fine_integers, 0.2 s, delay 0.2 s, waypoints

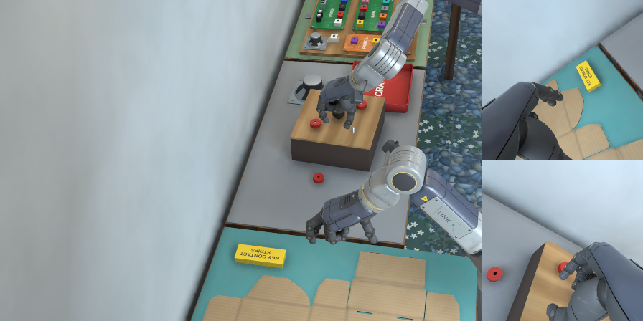R 545 -40 129, 0 -4 -100, 95 -32 1, 23, tips 15 20 124, 15 73 125, 6 44 74, -10 40 66, -21 39 59. L 501 358 163, 0 0 -100, -100 0 0, 96, tips 15 12 123, 23 -106 124, 6 -106 125, -10 -40 66, -21 -39 60. Base. Camera 424 1342 1288, 19 -71 -67, -98 -17 -10
54518,-4033,12899,25235,18175,-288,2314,1464,2018,12434,1528,7293,12531,621,4371,7409,-966,3991,6553,-2148,3919,5934,50067,35848,16285,22198,-22193,11,9600,1508,1230,12299,2325,-10554,12429,593,-10619,12530,-1033,-3987,6627,-2131,-3888,6004,0,0,0

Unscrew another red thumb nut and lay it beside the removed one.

50949,-12766,13899,29742,9919,-152,2292,1476,2037,12432,1519,7292,12526,615,4383,7433,-968,3950,6495,-2142,3929,5941,50064,35838,16292,22210,-22204,7,9600,1505,1200,12308,2332,-10559,12427,599,-10620,12530,-1044,-3992,6675,-2170,-3870,6019,-40,-16,-2
